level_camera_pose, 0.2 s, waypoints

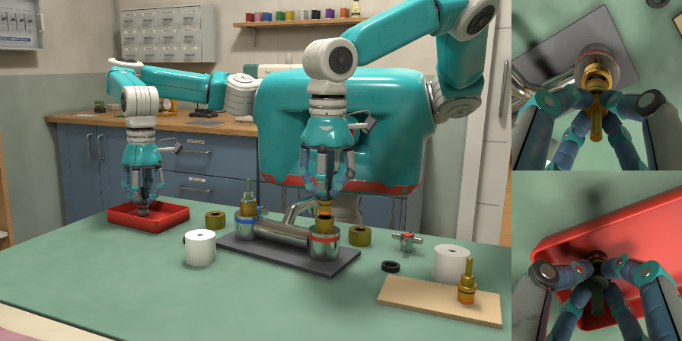R -252 295 999, -2 100 -3, -12 -3 -99, 15, tips 0 -13 123, 14 0 123, 0 15 123, -14 0 124. L 116 210 756, 0 100 -1, 95 0 -32, 11, tips 0 13 123, 13 0 123, 0 -12 123, -11 0 123. Base. Camera 338, 0 23 97, 100 0 0
R437574500498600497488497401015t500500500i500500500m500500500r500500500 L529553439500600499595500468011t500500500i500500500m500500500r500500500 B500500500

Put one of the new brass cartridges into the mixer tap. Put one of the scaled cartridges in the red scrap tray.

R437574500498600497488497401020t500497500i503500500m500503500r497500500 L529555439500600499595500468000t500480487i470499477m500531476r531499477
